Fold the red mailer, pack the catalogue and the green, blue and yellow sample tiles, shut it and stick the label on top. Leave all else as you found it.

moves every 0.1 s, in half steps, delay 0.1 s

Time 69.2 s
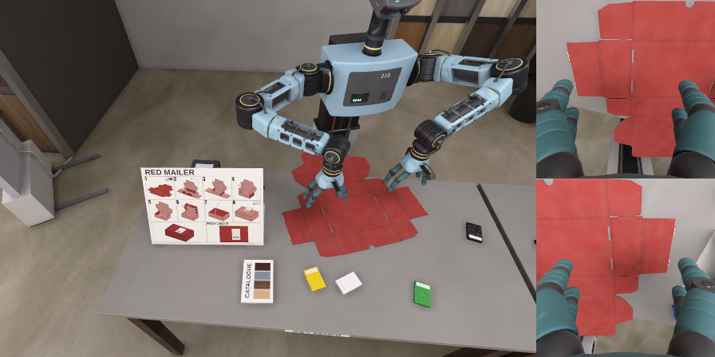C550 R551703396500600500402500478112t519434631i519566631m481566631r481434631e488644439 L624703412500600500402500478112t519566631i519434631m481434631r481566631e687622448

R501498504
hold
hold
R520526515 L484526509
R538556527 L466556514
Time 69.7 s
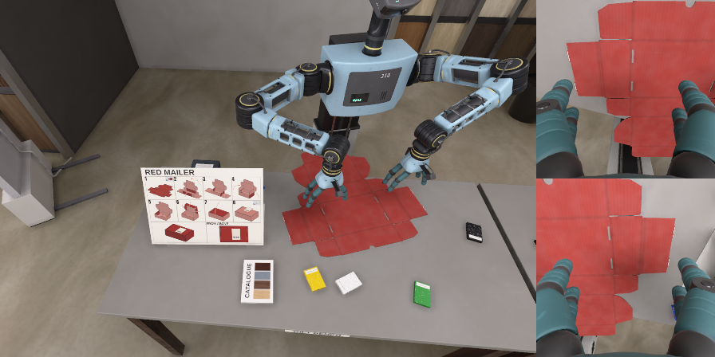C550 R551703396500600500402500478112t519434631i519566631m481566631r481434631e488644439 L624703412500600500402500478112t519566631i519434631m481434631r481566631e687622448

R554578536 L452580518e437508468
R556584539 L448586519e405476471
R553588539 L451586517e382460477
R549592536499498498500 L457588515500498500500e375470481
R539602529 L469600512e388500482
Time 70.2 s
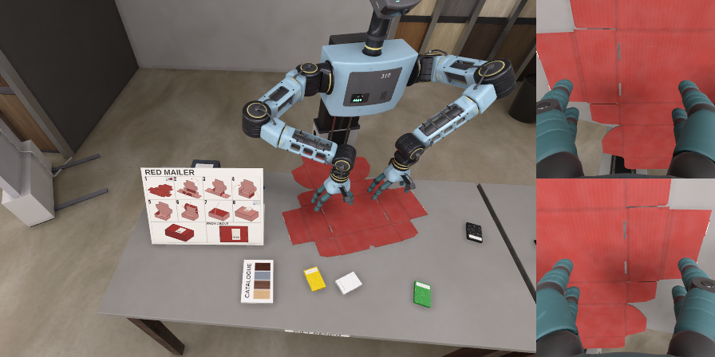C550 R561720403499600500402499478112t519434631i519566631m481566631r481434631e493649435 L614720415500600501402500478112t519566631i519434631m481434631r481566631e673621443

R528610520 L480610506498498501500e404530481
R515614511 L491614504e426550481
R506608505 L497608502e444560483
R502588503 L499588503e461558486
R499566503 L502566503
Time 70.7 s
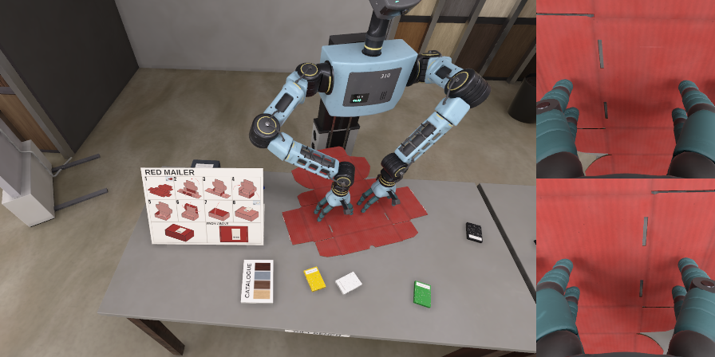C550 R566743406500600500403500477112t519434631i519566631m481566631r481434631e499658431 L611743416500600501403500477112t519566631i519434631m481434631r481566631e653626439

R499538503 L502538503
hold
hold
hold
R514518495501502502500m500498501 L518516495i500502501m500502501
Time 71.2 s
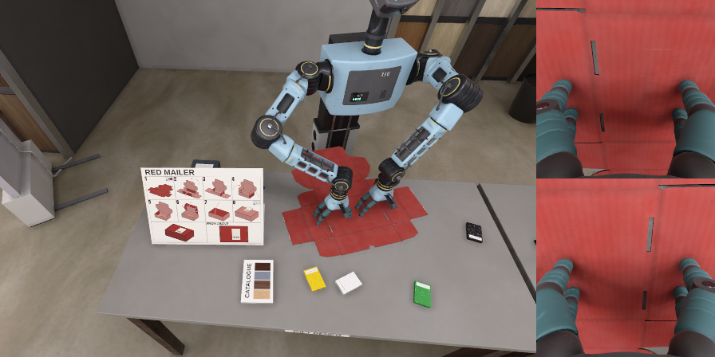C550 R566747406501600499403500477112t519434631i519567631m481567630r481434631e501661431 L610747416500600500403500478112t519566631i519433631m481433631r481566631e650631438

R529518490i500498501 L534516486500502500500
R542518483501504502500 L547516477502504499500
R550518478m500496502 L556516471501506502500t500498501r500498501
R553518475501506502500i500496502m500495502r500498500 L559516466r500497501
R553518475t500498499i500495502 L558516468501506502500t500497501
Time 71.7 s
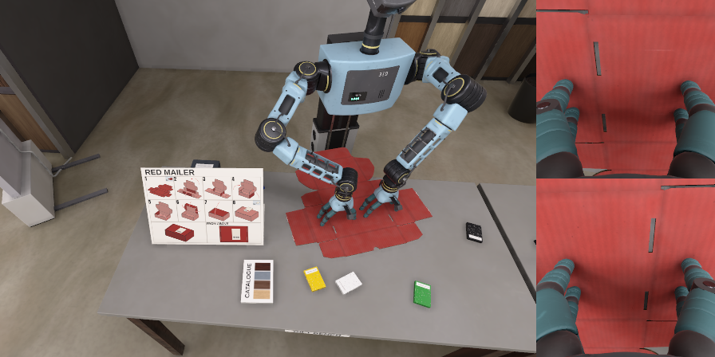C550 R571747404501600500402501479112t518435631i519569630m481569630r481435631e505663428 L616747413501600500402501479112t518568630i519434631m481434631r481568630e654632437

R551518475499506503500i500494502m500494502r500497499 L556516469r500496502e550524499
R549518476t500497499 L554516470501506502500t500496501r500496502e559530501
R549518476499504503500m500493503 L554516470r500495502e563534503
R552518476499504503500t501498500i500494503 L556516469500504500500t500496502r500495502e559536505
R552516476500504500500i500493503m500493503 L556516469500504500500e559536508
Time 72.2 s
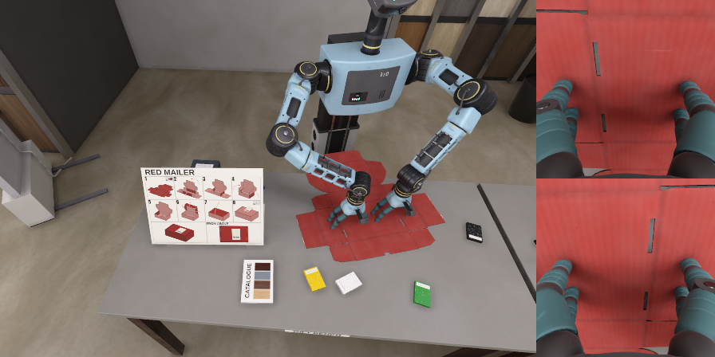C550 R581747399500600500402500482112t518433631i519568630m481568630r481433631e514665425 L626747408500600500402501482112t518567630i519433631m481434631r481568630e665635438

R548516479500504500500t501500500m500492503 L553516471498506501500r500495502e558536511
R536518482 L541516479t501496502r500494502
R522512490i500492503 L527510486t501496502
R510480493m500491503 L514478493e530504508
R504442495t500501500 L511442495503500501500i500502501e552490520
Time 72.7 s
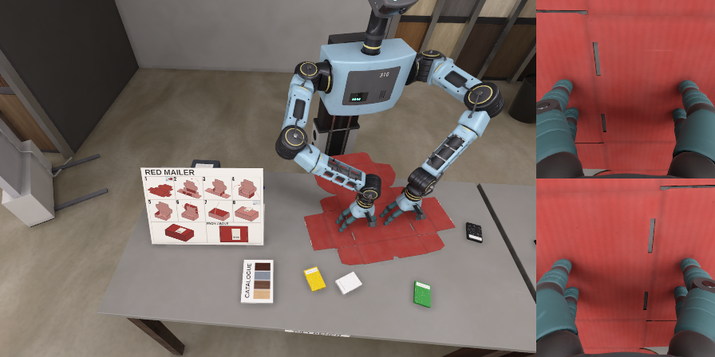C550 R588747397500600500401500485112t519432631i519568631m481568630r481433631e522666423 L633747404500600499401500485112t519567631i519434631m481434631r481567631e674639439

R499410491i500493503m500492503r500501501 L513412494t500496501r500495502e567488527
R488398489i500501500m500501500 L520398494499500503500t500501499i500499500r500501500e564478529
R464416472500500490500i500504498m500505498 L542416483497500509500t500503499m500499500r500503499
R439444447502500482500i500505498m500506498r500501500 L567440463495500518500r500504499
R420470419505500475500 L592468446495500525500t500502499
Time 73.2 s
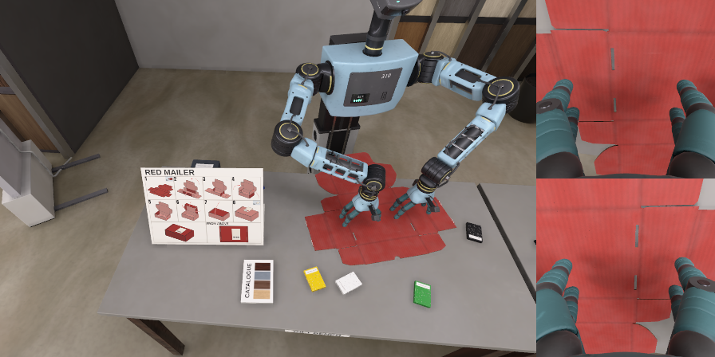C550 R585731393503600500401503484112t519434631i519563632m481563632r481433631e517659422 L638731401497600499401497485112t519565632i519434631m481434631r481564632e686636444

R414486411506500474500 L601484438497500527500
R436494432504500481500 L579494456496500519500
R463496464
R487498492
hold
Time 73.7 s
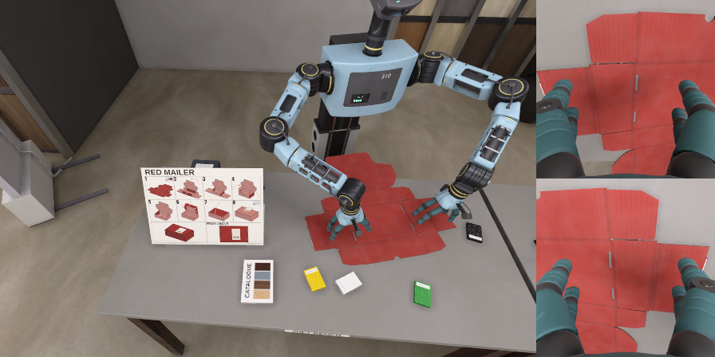C550 R573728379517598503403517484112t519434631i519566631m481566631r481434631e506658427 L653728391483599497403483485112t519566631i519433631m481433631r481566631e698640452

hold
L500500500
hold
hold
hold
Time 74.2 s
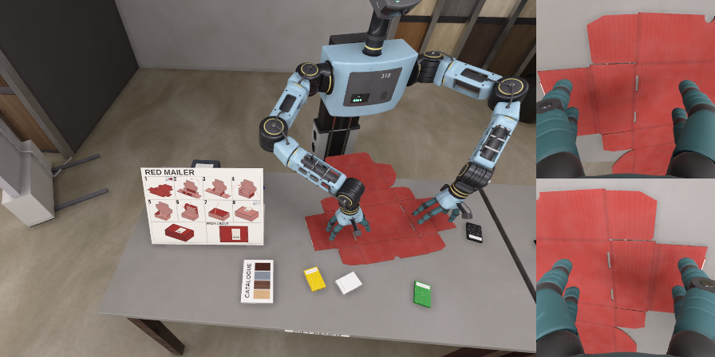C550 R572728379517599503403517484112t519434631i519566631m481566631r481434631e506658427 L653728391483599497403483485112t519566631i519433631m481433631r481566631e698640452

hold
R501500504 L498500504
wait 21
R498508494t500506501i500494500m500494500r500506500 L505508497t500494500i500506500m500506500r500494500
R496520488t500513501i500488500m500488500r500512500 L510520490t500488500i500513500m500512500r500488500
R496528481t500512500r500512500 L513528484t500488500
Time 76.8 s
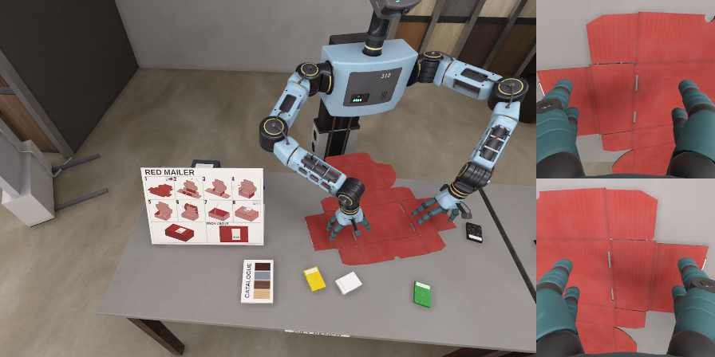C550 R573729379517599503403517484112t519435631i519565632m481565631r481435631e506658427 L653729391483599497403483485112t519565631i519435632m481435632r481565632e698640452

R494530477t500511499i500490499m500490499r500511499 L515530480t500489500i500510499m500510499r500490499
R494530477t500510499i500490499m500490499r500511499 L515530480500500500500t500488499i500510499m500510499r500490499
R494530480t500512494i500489498m500489498r500511496 L516530481t500488494i500511498m500511499r500489499
R494530480t500513488i500489491m500488491r500512489 L515530483t500487488i500512492m500512492r500488492
R495530479t500517483i500486486m500485486r500518483 L515530483t500484483i500514486m500513487r500486487
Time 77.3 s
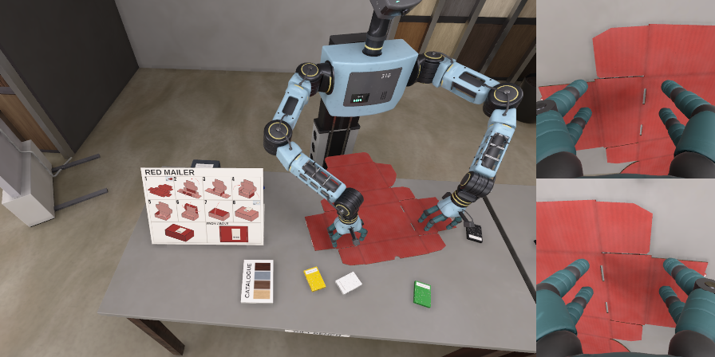C550 R571735374517599503403517485076t519455630i519547631m481548631r481453630e510661426 L656735387483599498403483485076t519544630i519452631m481452631r481548631e696645450

R495530479t500513485i500484483m500484483r500515484 L515530483t500487486i500516483m500516483r500484483
R495530479t500509490i500487486m500488486r500511488e528510491 L515532483t500491491i500513486m500513486r500487486e477524487
R494530477t500503496i500494493m500495493r500504495 L514530481t500497496i500508491m500509490r500492490
R494530477t500501499i500497496m500497496r500503497 L515530483t500499498i500503496m500504496r500497496
R495530482t500501499i500499499m500498499r500502499 L513530484t500500499i500499500m500500499r500501500
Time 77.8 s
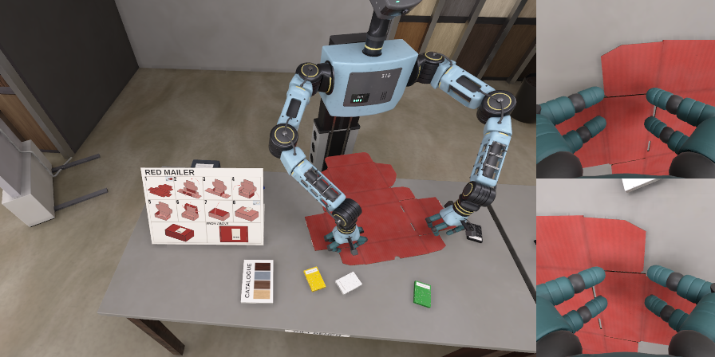C550 R571742369517598503403517484038t519474610i519528612m481528612r481473612e515664424 L659742383483598498403483485038t519526611i519473612m481472613r481528613e692651448

R495530486t500504498i500494498m500494498r500506498 L511532488t500497499i500504499m500504499r500496499
R497532492t500500501i500499499m500499499r500500499 L507534493t500499500i500501500m500501500r500499500
R498534497t500499501 L503534498t500498499i500504498m500504498r500496498
R498536501r500498500 L501536502t500501500i500499499m500499499r500501499
R499534503 L499534503r500501499
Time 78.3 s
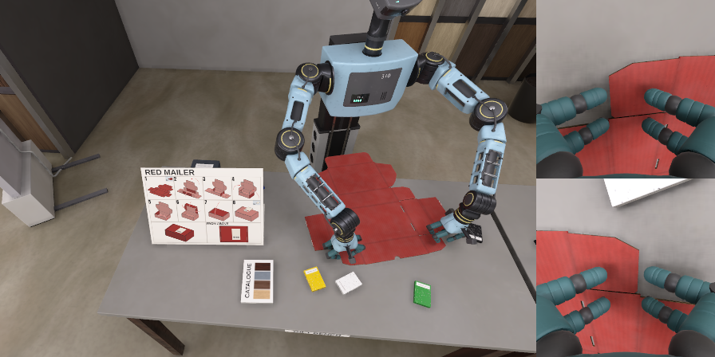C550 R570749365517598503403517485034t519475610i519525611m481525611r481475610e520667424 L661749380483598498403483485033t519525610i519475611m481475611r481525611e688657446

R499524503 L501524504
hold
Li500497502
Ri500504503m500503503 Li500496503m500496503
Ri500504504m500504504 Li500495504m500496504
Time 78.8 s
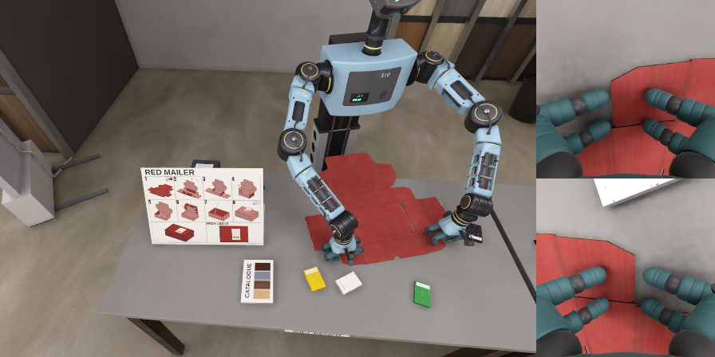C550 R569752365516599502403516484033t519474611i519523608m481523607r481474610e522669424 L661752380484599497403483485033t519525610i519477608m481477607r481526610e686659446

Ri500505504m500505505 Lm500495505
R508510504i500505505 L494508502i500494505m500494505
R513506505i500506505m500506506 L488506501m500494505
R519502506i500506505 L483502500i500493505m500494506
R523500506m500506505 L477500499i500494505m500494505
R521494505i500505504 L478494500
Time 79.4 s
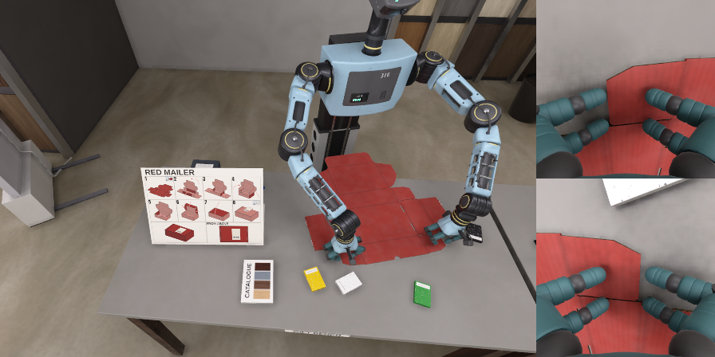C550 R571751366516599502403516484036t519474611i519526610m481526610r481474610e523669424 L660751380484599497402484485035t519525610i519474610m481474610r481526610e686659445

R517484503 L483484500
R512474504i500503502 L486474500
R512462504m500501501 L486462500m500499501
R516452509i500498498m500498499 L482452502i500501498m500502498e502466496
R524444510i500497497m500497497 L475442503i500503497m500503497e497462492
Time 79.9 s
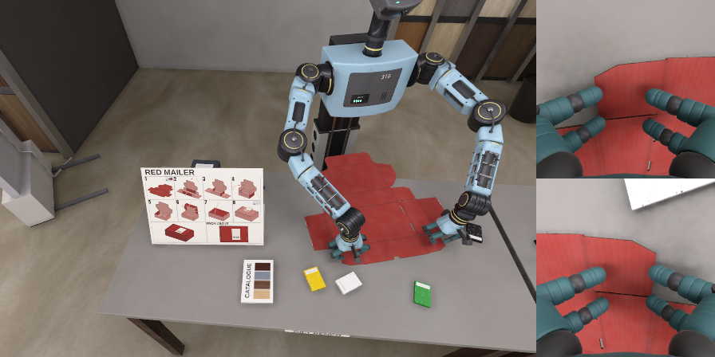C550 R574747366517599503403517485039t519474611i519530614m481530614r481474610e522667423 L657747379483599497403483485039t519526610i519470614m481470614r481526610e687656445

R536442509i500497497m500497497 L463442499i500503497m500503497e492468491
R548444510e520474486 L449444496i500502498e482474488
R563452510501500497500m500499499 L437452493501500504500
R572460513502500492500 L427458489500500507500
R578472514503500483500 L424472492497500517500
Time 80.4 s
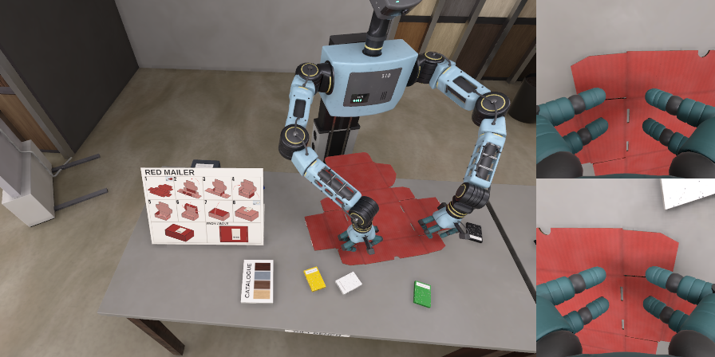C550 R583736367518598502403518484036t519474611i519526610m481526611r481474610e523662421 L647736378482598497403482485036t519526610i519474611m481474611r481526610e686649444

R576484515504500471500 L424484492496500529500
R571496514507500461500 L429496493494500541500
R562506513507500454500 L437506493493500546500
R556516510507500454500 L447516493491500547500
R547524509506500452500 L453526496493500546500
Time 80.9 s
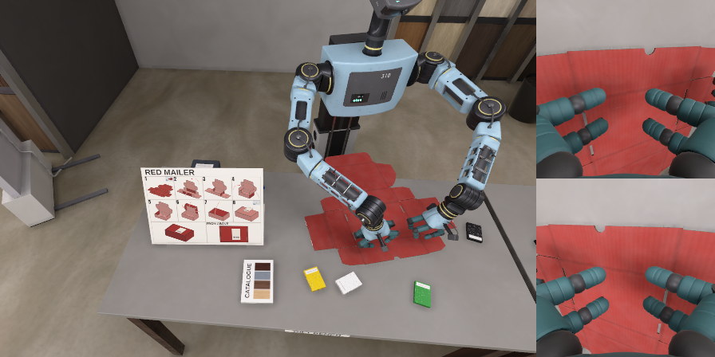C550 R599734370540592507410540486036t519474611i519526610m481526611r481474610e526665422 L631733375460592494410460486036t519526610i519474610m481474611r481526610e683653443

R540532509506500452500 L462534497493500546500
R530538508507500454500 L469540497492498545500
R522544507506502462500 L477546499493498539500
R516548506502502474500 L484550501495498525500
R507520503498502494500 L495520503497500507500e483516500
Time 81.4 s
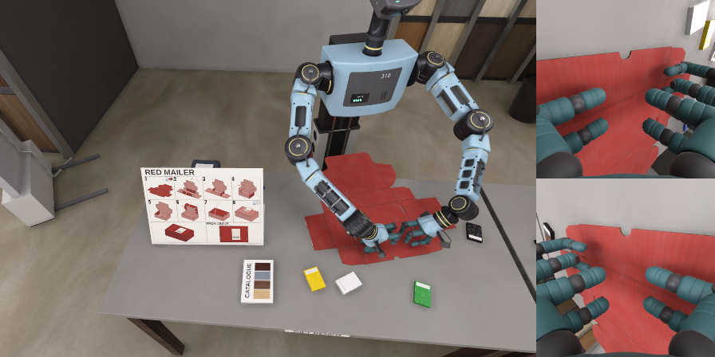C550 R607741371566574511427567489036t519474611i519526610m481526611r481474610e529676426 L623741374434575490426433488036t519526610i519474610m481474611r481526610e682667446

R492466503496500512500e484472487 L506464505501500487500e516460491
R475422503495500528500 L522422511502500472500
R456412506494500541500 L540410519506500462500
R444422510495500545500 L551422525507500457500
R436432510494500548500 L558432528509500453500
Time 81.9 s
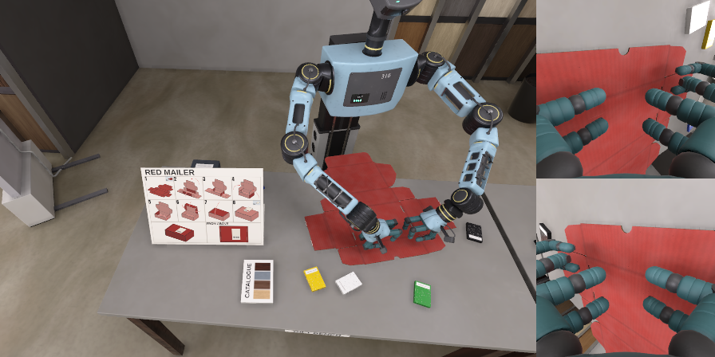C550 R603733372556583508418556487036t519474611i519526610m481526611r481474610e524671424 L627733375444582491418443488036t519526610i519474610m481474611r481526610e686660446

R444448507496500539500 L550448524506500459500
R465468505497500527500 L533468516
L516486509504500488500
hold
hold
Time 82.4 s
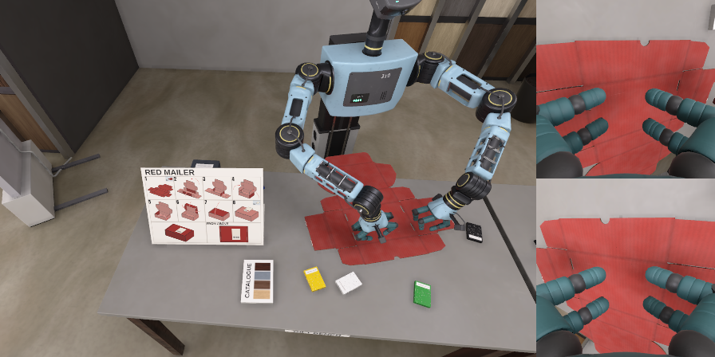C550 R595725372537593505408537486036t519474611i519526610m481526611r481474610e519662422 L635725379463593494409462486036t519526610i519474610m481474611r481526610e690647446

R498500501500500500500
R496500508 L501500509499500498500
R477502538499500503500 L511502544499500496500e523480513
R455504572498500508500 L522504582500500490500
R437504599499500513500 L531504612503500486500
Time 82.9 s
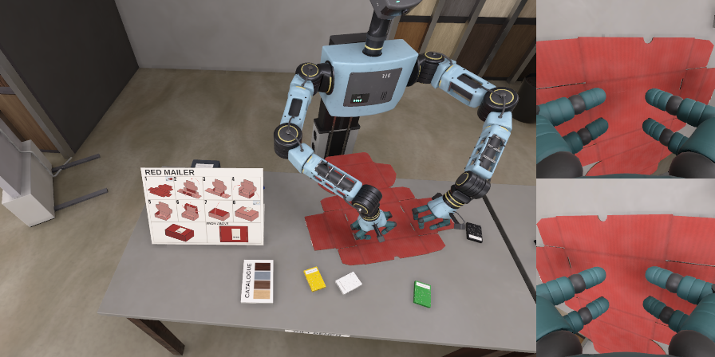C550 R593725375536593505408536486036t519474611i519526610m481526611r481474610e518662422 L636725382464593494408464486036t519526610i519474610m481474611r481526610e691646447

R431506611499500516500 L536506626503500486500
R429508612499500516500e419484541 L537506628504500485500
R430508609499500516500 L537508628504500485500
R430508609500498514500 L537508625504502485500
R430510606500498514500 L537510625504502485500e554506565
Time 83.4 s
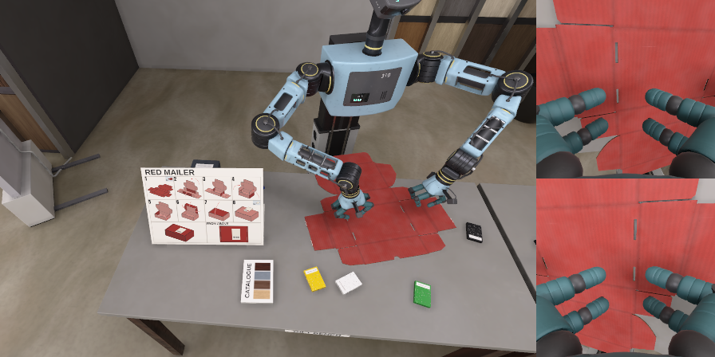C550 R578727397526597503405526485036t519474611i519526610m481526611r481474610e500659431 L644727407474597495405474485036t519526610i519474610m481474611r481526610e704638458

R435520603500500514500 L536520619505500487500e553524566
R438534594500500514500 L533536608504500488500e545546561
R450560578e476504529 L530562589503500491500e532558551
R459584560e479518529 L523584569e521566537
R470590540 L517590546e510568525
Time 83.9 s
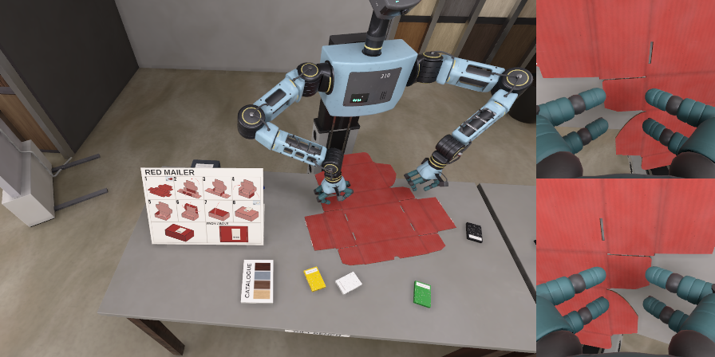C550 R565734416517598502403518485036t519474611i519526610m481526611r481474610e488657441 L651734429482598497403482485036t519526610i519474610m481474611r481526610e715643471

R479586526 L512586531
R487572516 L506572520
R497556509 L502556511
R505534507 L493534505
R512516504 L488516501
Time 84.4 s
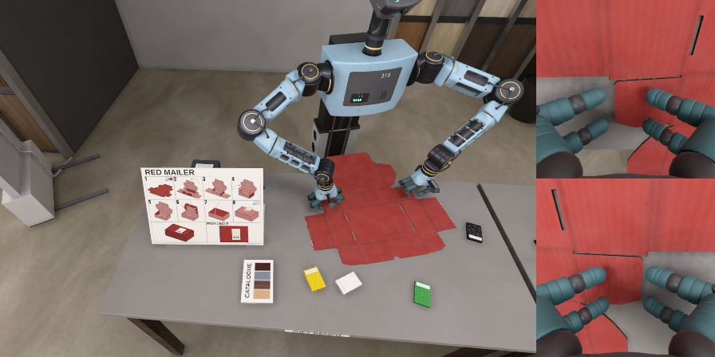C550 R562750420517598503403517485036t519474611i519526610m481526611r481474610e487663443 L653750434483599498403483485036t519526610i519474610m481474611r481526610e715654474

R517504503 L483504500
R519500504 L482500498
R515490504 L484490499
R512478504 L487478499
R514466503 L487466499
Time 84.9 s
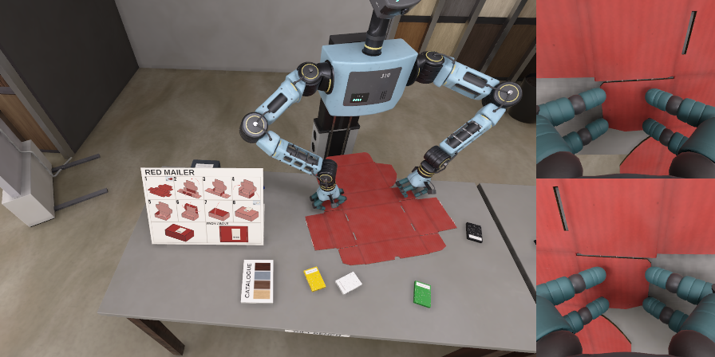C550 R564751421517599503403517485036t519474611i519526611m481526611r481474610e489664442 L650750434483599498403483485036t519526610i519474611m481473611r481526610e714656471

R518456505 L483456500
R526448506 L474448498m500502498
R537444508i500498498 L463444496i500502498
R553442510i500497497m500497497e524492471 L448444495i500503497m500503497
R567448512m500496496e534494462 L433448490m500504497e476486458
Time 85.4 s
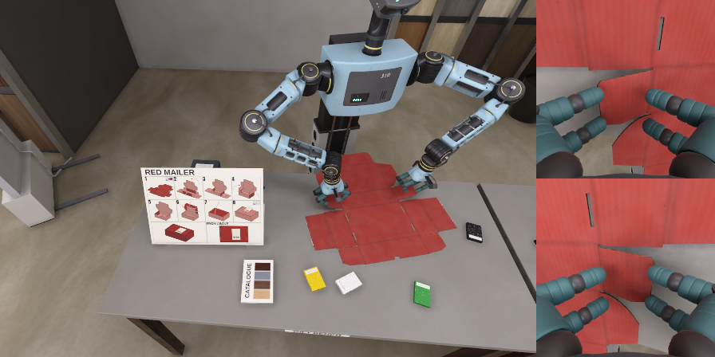C550 R567741421516599502402516485038t519474611i519528613m481529613r481474610e489662441 L647740434484599497403484485038t519526610i519472612m481472612r481526610e714653472

R580460513502500492500i500496496 L420462490498500508500m500504496e469490451
R587478513503500486500m500497497 L413478487499500516500i500502498
R585492514503500473500 L414492489497500527500
R581500512506500462500i500502503m500502503 L420500490494500538500i500498503m500498503
R571508512507500454500i500504505m500504505 L431510492493500546500i500496504m500496504
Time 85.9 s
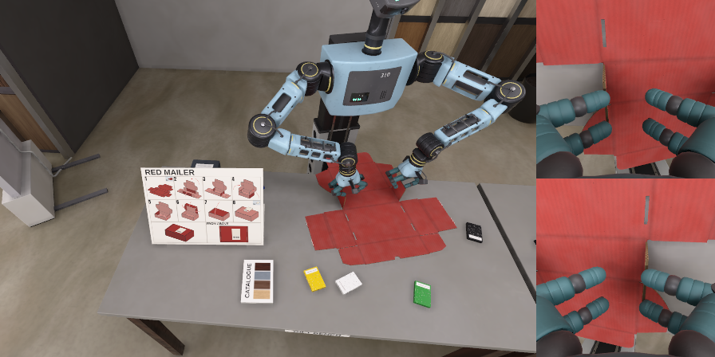C550 R583732424523597504404524485031t519474611i519521605m481521605r481474610e497662434 L631732431476597496404476485031t519526610i519479606m481478606r481526610e709651463

R561516511508500451500i500506506m500505506 L439516493492500549500i500494505m500495505
R551524511508500451500i500507506m500507506 L449524494492500549500i500493505m500494505
R543532509508500451500i500508505m500508505 L456532496492500549500i500492506m500493505
R536536507508500451500i500504502 L463536496492500549500i500496503m500494504
R528540505505502455500m500501500 L472540498492498545500i500499501m500498501
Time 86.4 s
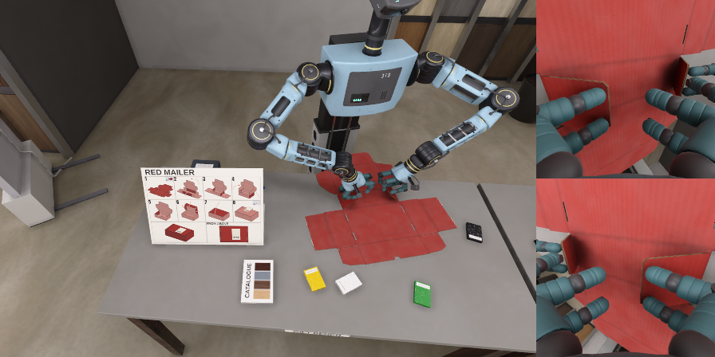C550 R596737426554584509417554487036t519474611i519527611m481527612r481474610e495668437 L618736429446584492417445488036t519526610i519473611m481473611r481526610e710658466

R519546504503502466500m500499499 L482546498494498533500m500501499e495538511
R514540503i500500499e506520505 L489542498
R500494500498502501500i500499499m500499499 L500496500501498497500i500501499
R485442496496502519500 L516442501502500479500
R467414491495500535500 L534414501505500465500
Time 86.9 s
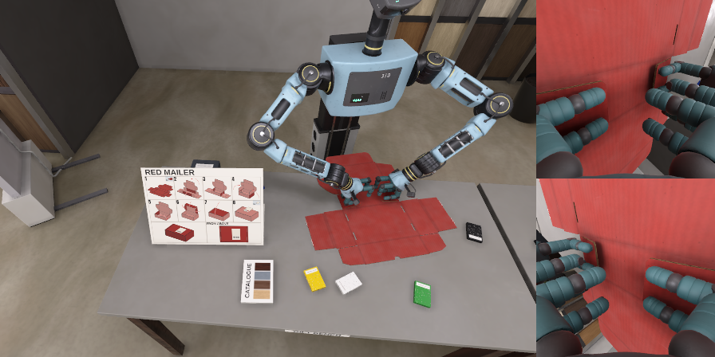C550 R599742426566574511427567488036t519474611i519526611m481526611r481474610e495673440 L615742429434574490427433488036t519526610i519474611m481474611r481526610e709665468

R454416486493500543500 L549416500505500458500
R445428480493500546500 L557428497507500454500
R445440477493500546500 L558438496505500455500
R459458482495500532500 L544458497506500467500
hold
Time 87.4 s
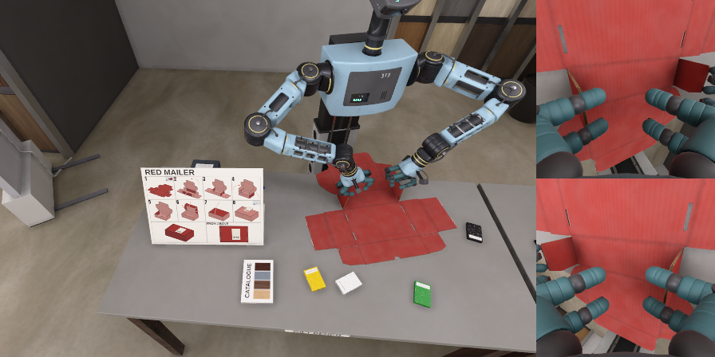C550 R589726422542591506410542486036t519474611i519526610m481526610r481474610e493663437 L626726428458591493411458486036t519526610i519474610m481474611r481526610e712652467

hold
R497498502499500503500
R499498503
hold
hold
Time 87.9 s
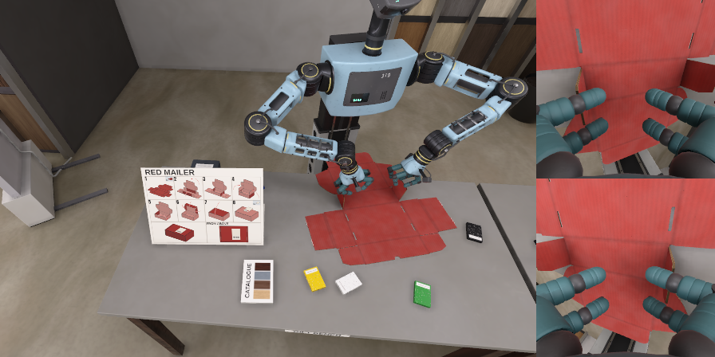C550 R587725421537593506408538486036t519474611i519526610m481526610r481474610e493661436 L628725428463593495408463485036t519526610i519474610m481474611r481526610e712650467

hold
R462504477499500506500 L543502488500500493500
R425506452498500511500e475480520 L585506475501500487500
R396508431497500517500e465472527 L622508465501500484500
R388508426498500518500 L630508464503500483500
R387510427498500518500 L632508463503500483500
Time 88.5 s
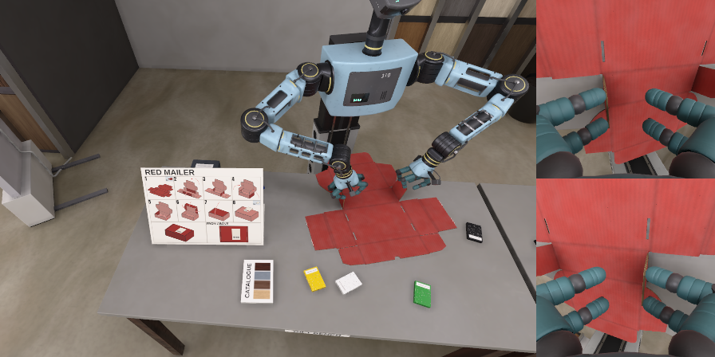C550 R578726415533594505407533486036t519474611i519526610m481526610r481474610e490658439 L639726424468595495407467485036t519526610i519474610m481474611r481526610e714649471

R388510426498500518500 L632510463502500482500e514490527
R391518427496500519500 L626516461502500482500e507488514
R398528429495500518500 L619528462502500482500e501494502
R418554437497500514500 L599552464503500486500e494510487
R437576447e515518487 L579578467
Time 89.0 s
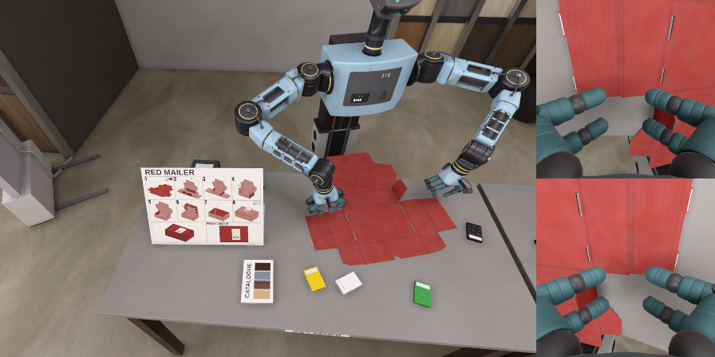C550 R555729399520598503403521485036t519474611i519526610m481526610r481474610e485655443 L666729416479598497403479485036t519526610i519474610m481474611r481526610e718647477

R457592459 L554592473
R474592469 L536592478498500497500
R487582485 L518582488
R497566495 L507564495
R504540502 L496540501
